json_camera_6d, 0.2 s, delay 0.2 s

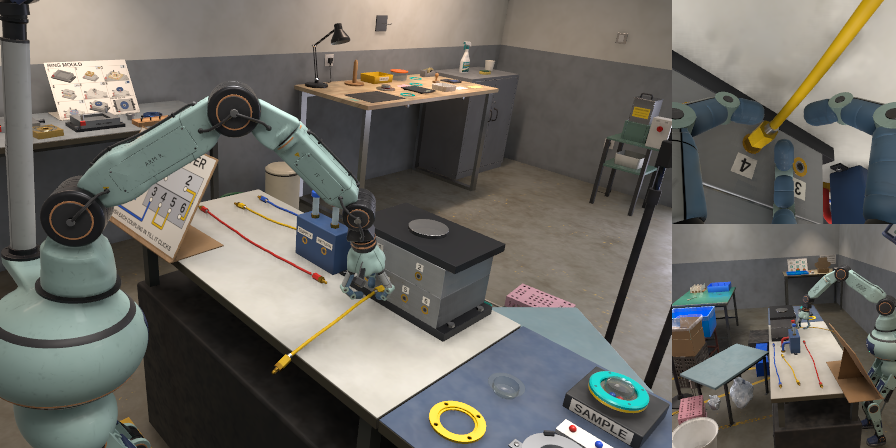R 85 173 1385, 13 82 56, -75 -28 59, 36, tips 0 -27 133, 23 13 132, -21 12 132. Base. Camera 1612, 7 -91 -40
{"arm": {"position": [0.085, 0.173, 1.385], "rotation": [-0.642, 0.503, -0.578, -0.755, -0.283, 0.592], "gripper": 0.036, "thumb": [0.000, -0.027, 0.133], "index": [0.023, 0.013, 0.132], "middle": [-0.021, 0.012, 0.132]}, "base": [0.000, 0.000, 0.000]}

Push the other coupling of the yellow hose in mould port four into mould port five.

{"arm": {"position": [0.071, 0.154, 1.360], "rotation": [-0.665, 0.491, -0.562, -0.734, -0.293, 0.613], "gripper": 0.036, "thumb": [0.000, -0.026, 0.132], "index": [0.023, 0.014, 0.132], "middle": [-0.022, 0.012, 0.132]}, "base": [0.000, 0.000, 0.000]}
